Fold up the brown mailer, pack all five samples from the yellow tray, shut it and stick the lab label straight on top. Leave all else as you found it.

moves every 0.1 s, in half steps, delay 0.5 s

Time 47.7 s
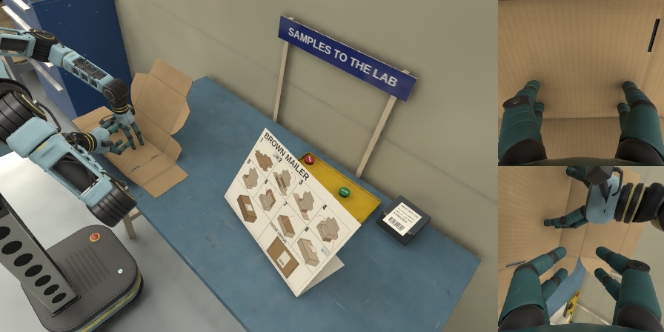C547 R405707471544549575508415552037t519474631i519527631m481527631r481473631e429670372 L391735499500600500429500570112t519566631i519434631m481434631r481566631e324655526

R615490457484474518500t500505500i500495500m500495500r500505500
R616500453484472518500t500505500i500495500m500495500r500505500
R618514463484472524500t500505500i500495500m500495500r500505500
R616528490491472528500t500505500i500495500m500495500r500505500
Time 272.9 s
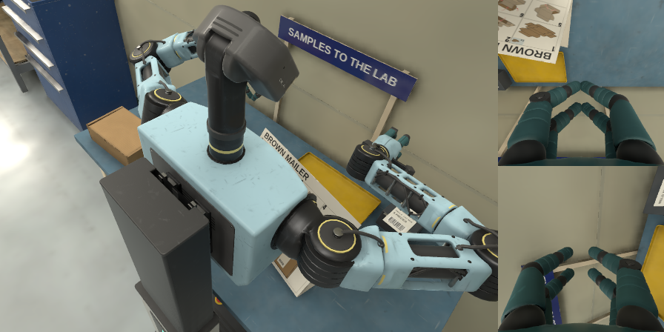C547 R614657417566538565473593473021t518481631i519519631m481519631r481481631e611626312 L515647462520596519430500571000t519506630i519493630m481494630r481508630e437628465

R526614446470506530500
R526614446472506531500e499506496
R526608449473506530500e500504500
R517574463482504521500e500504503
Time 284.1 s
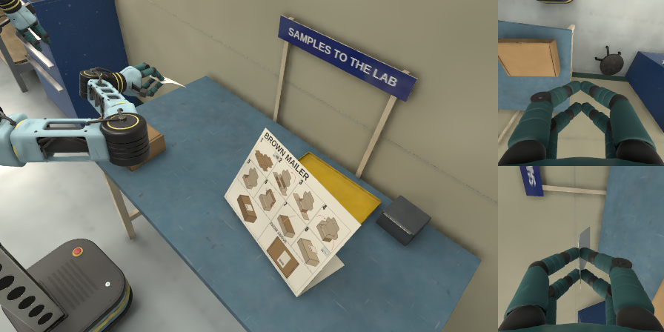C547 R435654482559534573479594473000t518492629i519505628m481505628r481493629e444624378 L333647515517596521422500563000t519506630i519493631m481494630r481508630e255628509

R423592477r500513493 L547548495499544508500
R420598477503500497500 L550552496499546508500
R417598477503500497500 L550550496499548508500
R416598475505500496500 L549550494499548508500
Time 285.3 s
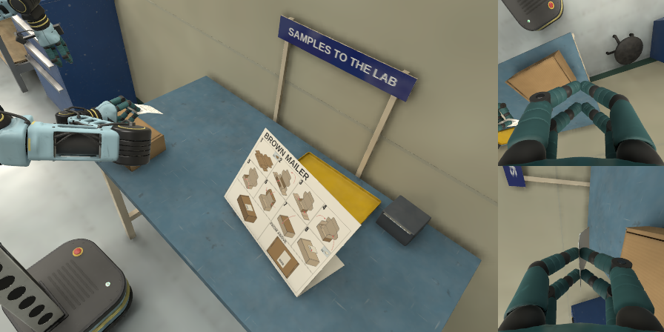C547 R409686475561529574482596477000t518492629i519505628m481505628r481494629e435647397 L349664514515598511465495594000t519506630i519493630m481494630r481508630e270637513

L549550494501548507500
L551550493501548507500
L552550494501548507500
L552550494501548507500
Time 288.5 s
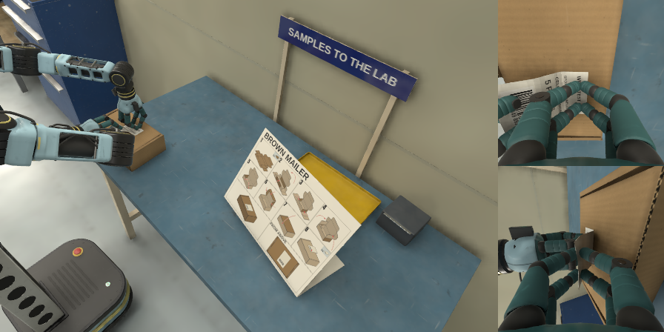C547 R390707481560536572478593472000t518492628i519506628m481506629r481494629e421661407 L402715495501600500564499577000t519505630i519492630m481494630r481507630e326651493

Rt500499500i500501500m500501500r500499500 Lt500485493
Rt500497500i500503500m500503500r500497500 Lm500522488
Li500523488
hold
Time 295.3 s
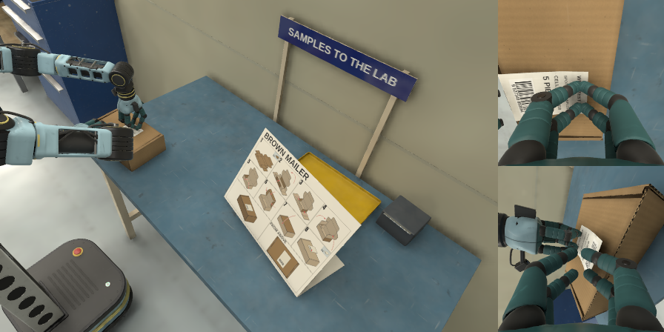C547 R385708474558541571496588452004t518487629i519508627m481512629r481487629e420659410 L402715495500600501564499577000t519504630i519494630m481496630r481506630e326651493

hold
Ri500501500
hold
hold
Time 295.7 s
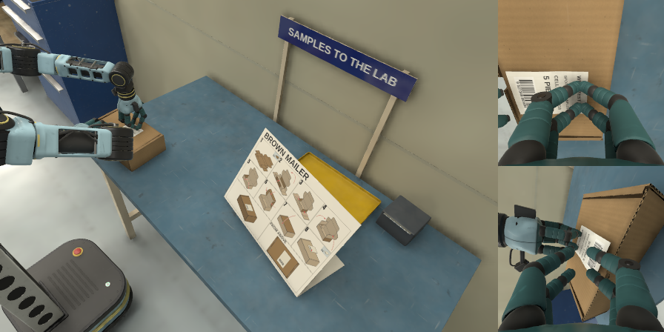C547 R385708474558541571496588452017t518483631i519516630m481516630r481483631e420659410 L402715495500600501564499577000t519504630i519494630m481496630r481506630e326651493

R491496489507508512500t500502499i500497499m500496499r500503499
R480494478514514524500t500506498i500491497m500491497r500509497
R472492468522518534500t500502499i500497499m500497499r500503499
R478492463522518534500t500502500i500497499m500496499r500504499 L497512500
R519488457511514527500t500498500i500502500m500502500r500499500 L496496498
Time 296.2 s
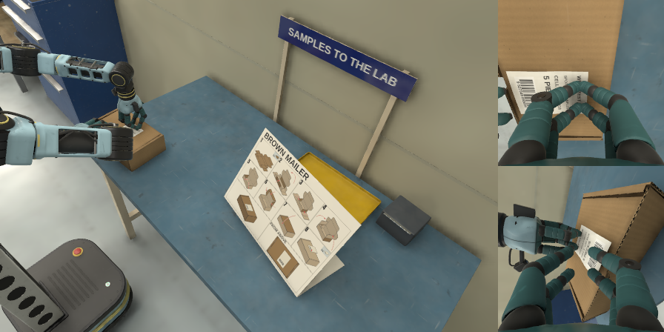C547 R385708474558541571496588452019t518482631i519518631m481518631r481482631e420659410 L402715495500600501564499577000t519504630i519494630m481496630r481506630e326651493

R562484450502506519500t500494501i500506501m500507501r500494501 L491480492e491490515
R601486453494502512500t500492501i500510502m500511502r500490502 L481476479
R616492459493502508500t500493501 L472480466
R619502469491502505500r500494501 L466498458
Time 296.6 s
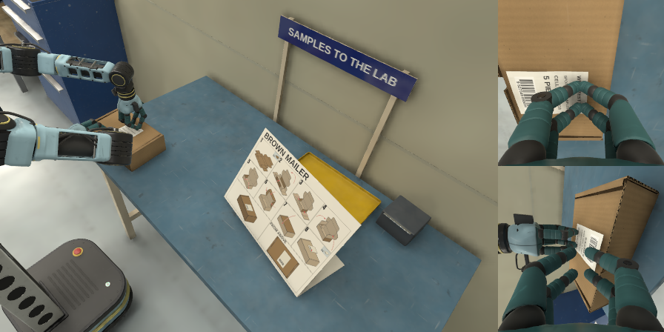C547 R382707470557543570478590462011t518486630i519513629m481512629r481487629e419663407 L402715495500600500564499577000t519504630i519494630m481496630r481506630e326651493

R619510476491504505500 L468512464i500524486
R622516479489504506500m500501500e545434412 L477520478
R621518475488502507500 L488518489
R617512460488500510500 L495516497
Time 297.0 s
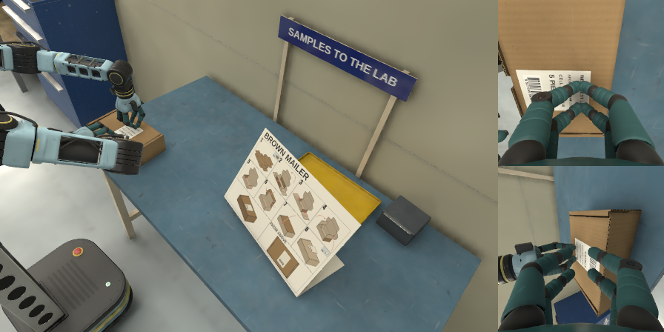C547 R395705463555549568468587462026t518479631i519520631m481521631r481480631e431656395 L400712492500600501564499577000t519504630i519494631m481496630r481506630e323651496

R601504447486498511500 L497514500t500487494i500520489m500518490r500482490
R567498456 Lt500494497i500510495m500508495r500492496
R534498475 L497508500t500489495i500516491m500515492r500485492
R509500495498500501500 L495492497t500485492i500523487m500521487r500478488
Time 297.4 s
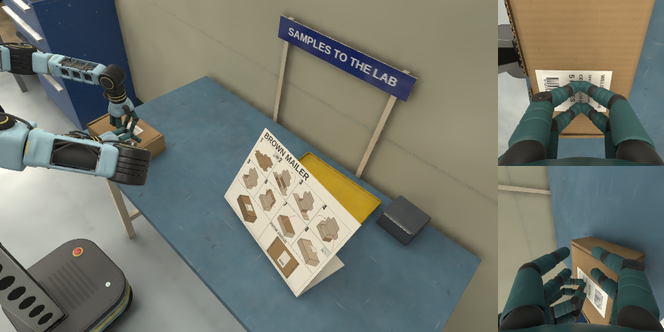C547 R416707459554555564465584458029t518477631i519523631m481523631r481477631e440646379 L396714487500600501564499577000t519504630i519494631m481496630r481506630e320653497

L490478490
L480474478t500484492m500522487
L471480467
L466500461
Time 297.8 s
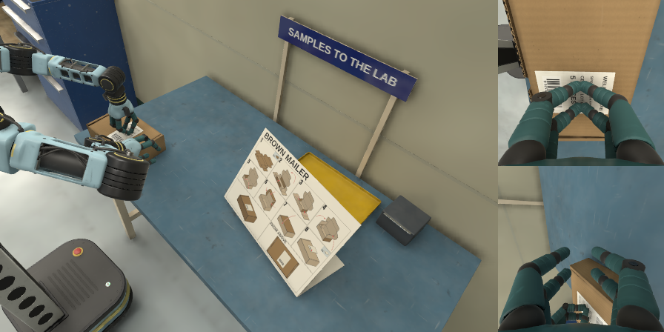C547 R430708451550561561461579453029t518477631i519523631m481523631r481477631e442638364 L396715487500600501564499577000t519504630i519494630m481495630r481506630e320653497

L468514467i500524486
L480520478
L490518490
L496516498t500488494i500520489m500518490r500482490
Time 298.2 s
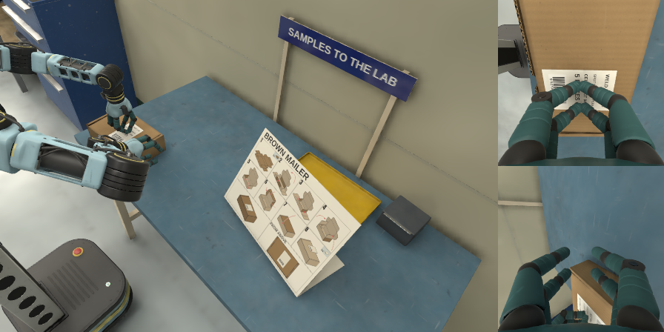C547 R430708451550562561461579453029t518477631i519523631m481523631r481477631e442638364 L394712484500600501564499577000t519504630i519494631m481496630r481506630e318653498

L497512500t500495497i500510495m500508496r500492496
L497508500t500499499i500504498m500502499r500498499
Lt500493497i500512494m500510495r500490495
Lt500487494i500520489m500519489r500481490
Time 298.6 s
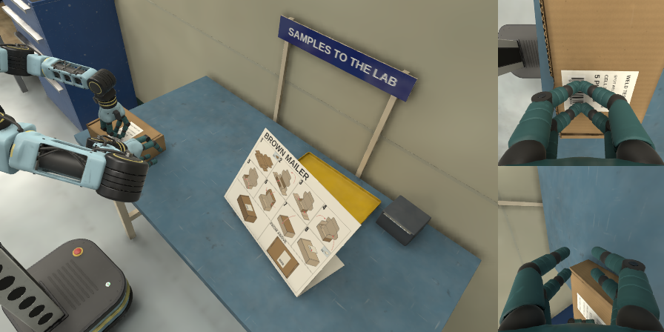C547 R430708451550561561461579453029t518477631i519523631m481523631r481477631e442638364 L390715480500600500564500577000t519504630i519494631m481496630r481506630e316655498

R500500500 Lt500485492i500523487m500522487r500479488
L497508500r500479488
Lt500485492
Li500523487r500479488
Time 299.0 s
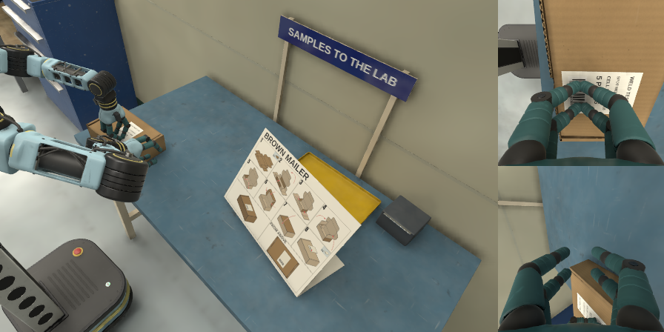C547 R430708451550561561461579453029t518477631i519523631m481523631r481477631e442638364 L390715480500600500564500577000t519505630i519493630m481495630r481507630e316655498

Li500524487m500522487r500478488
hold
L496484501t500488494i500521489m500519489r500482490
L494444502t500500498i500506496m500504496r500495496
L482410512t500514501i500489500m500488501r500511501
L458400531t500518501i500483500m500482501r500517501
L430416551i500484501
L411442569
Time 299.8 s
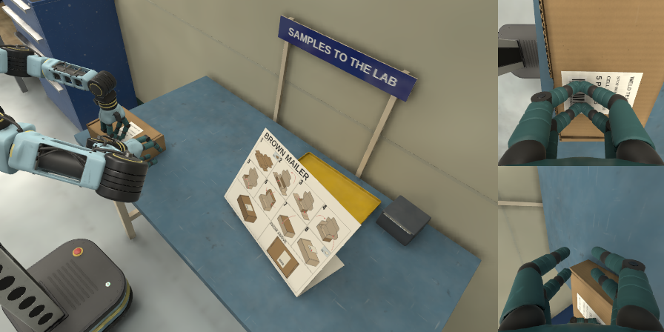C547 R430708451550561561461579453029t518477631i519523631m481523631r481477631e442638364 L390715480500600500564500577000t519504630i519494630m481496630r481506630e316655498

L400460577
L396470581t500501500
L396472581
L395472579
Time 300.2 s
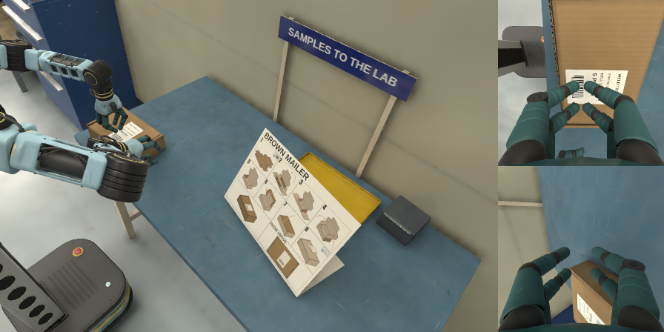C547 R430708451550561561461579453029t518477631i519523631m481523631r481477631e442638363 L387702483501600501564499577019t519518631i519483630m481484631r481517631e311651504

L412478566
L444486539
L475494517
hold
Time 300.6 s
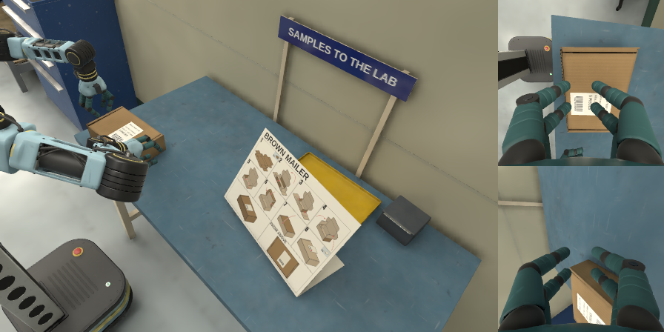C547 R430708451550561561461579453029t518477631i519523631m481523631r481477631e442638363 L371695496501600500564499577030t519523631i519477631m481477631r481523631e293647511

hold
hold
hold
hold
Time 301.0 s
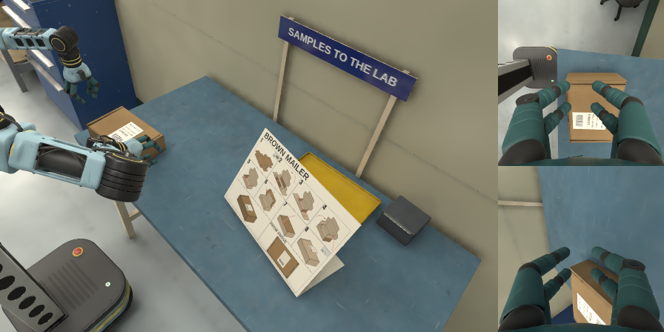C547 R430708451550561561461579453029t518477631i519523631m481523631r481477631e442638363 L357692506501600500564499577030t519523631i519477631m481477631r481523631e281645512

hold
hold
hold
hold
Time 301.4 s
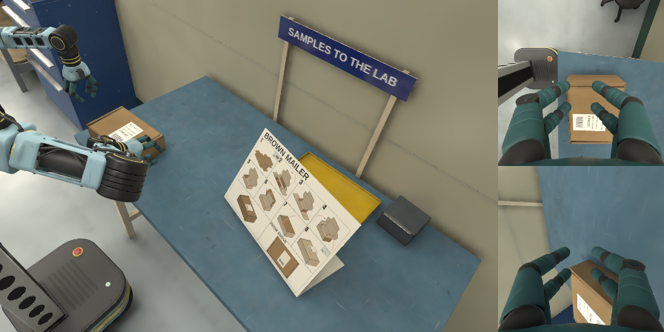C547 R430708451550561561461579453029t518477631i519523631m481523631r481477631e442638363 L357692506500600500564500577030t519523631i519477631m481477631r481523631e281645512

hold
hold
hold
hold
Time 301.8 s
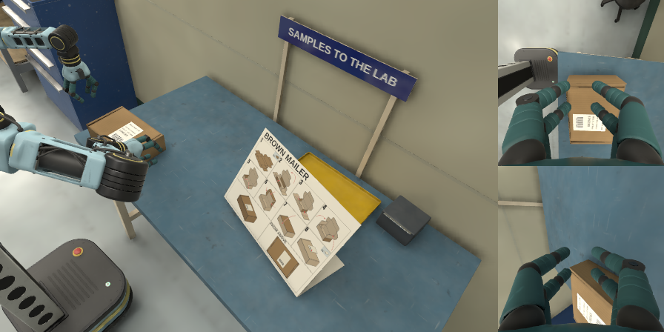C547 R430708451550561561461579453029t518477631i519523631m481523631r481477631e442638363 L357692506500600500564500577030t519523631i519477631m481477631r481523631e281645512

hold
hold
hold
hold
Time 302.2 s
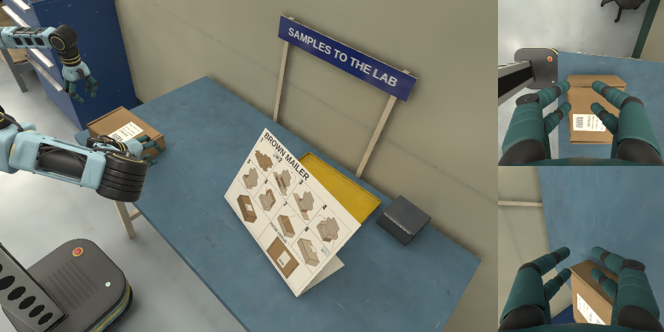C547 R430708451550561561461579453029t518477631i519523631m481523631r481477631e442638363 L357692506500600500564500577030t519523631i519477631m481477631r481523631e281645512

done
